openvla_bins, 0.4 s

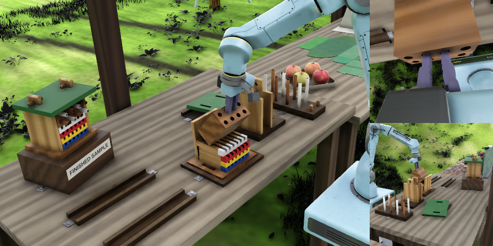R 128 -42 1251, -4 83 56, 70 -37 60, 14. Base. Camera 771, -8 -88 -47

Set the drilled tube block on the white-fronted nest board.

141 140 122 136 124 135 1 128 128 128
